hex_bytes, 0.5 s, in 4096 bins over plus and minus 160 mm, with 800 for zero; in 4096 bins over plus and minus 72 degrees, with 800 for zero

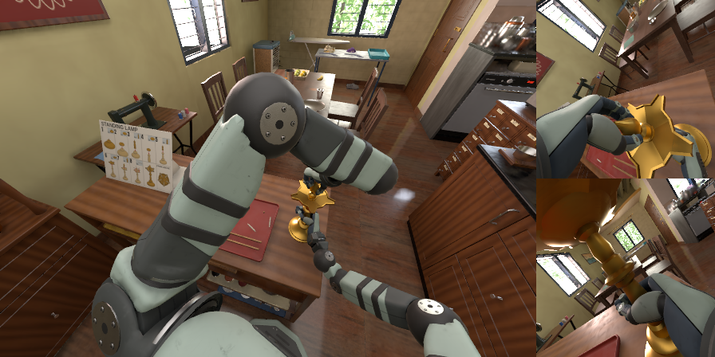R 117 593 401, -74 2 68, 68 -2 74, 0, tips 12 40 102, 17 43 106, 4 37 103, -10 38 102. L 145 433 372, -1 100 0, 45 1 -89, 22, tips 13 -21 104, 20 -56 105, 5 -54 105, -9 -33 52. Base. Head 33 46. Camera 1548, 0 72 69, 100 0 0

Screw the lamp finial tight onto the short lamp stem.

7FF7FE809800800800FFD8008008008008008008008008008008008007F18008187EF7FBE26EBA8008008008008008008008008008007FF7DE800800800800800
